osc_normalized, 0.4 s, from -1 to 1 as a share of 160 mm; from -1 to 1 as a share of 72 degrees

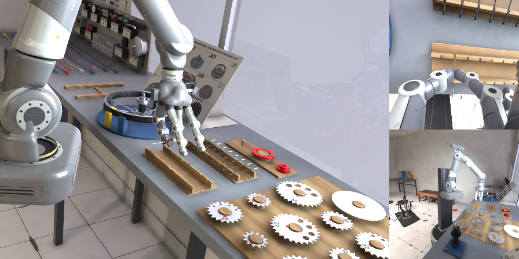R 405 216 67, 6 -11 -99, 52 -85 12, 0, tips 0 -12 175, 30 112 167, 0 9 178, -30 107 170. Base. Camera 232 -864 552, 21 90 -38, 98 -16 15

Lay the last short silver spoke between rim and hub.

[-0.143, 0.506, 0.281, -0.040, 0.021, 0.341, 1.00, 0.000, 0.000, 0.000, 0.000, -0.018, 0.014, 0.000, 0.000, 0.000, 0.000, -0.009, 0.005, 0.000, 0.000, 0.000]
